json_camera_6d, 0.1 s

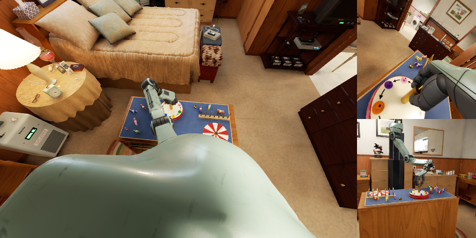R -63 -135 986, 6 47 88, 100 -3 -5, 18, tips 20 35 148, 31 72 150, 8 73 150, -14 52 68. Base. Head 21 62. Camera 1696, 1 -48 -88
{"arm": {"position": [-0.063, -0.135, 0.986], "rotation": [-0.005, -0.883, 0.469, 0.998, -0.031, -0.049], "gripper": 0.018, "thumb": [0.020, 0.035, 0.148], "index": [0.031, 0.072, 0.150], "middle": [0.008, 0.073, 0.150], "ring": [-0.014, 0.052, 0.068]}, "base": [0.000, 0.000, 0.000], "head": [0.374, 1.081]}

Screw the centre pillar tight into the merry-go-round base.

{"arm": {"position": [-0.062, -0.134, 0.985], "rotation": [0.221, -0.857, 0.466, 0.974, 0.170, -0.149], "gripper": 0.003, "thumb": [0.021, 0.054, 0.143], "index": [0.030, 0.066, 0.148], "middle": [0.007, 0.064, 0.146], "ring": [-0.014, 0.052, 0.068]}, "base": [0.000, 0.000, 0.000], "head": [0.372, 1.081]}
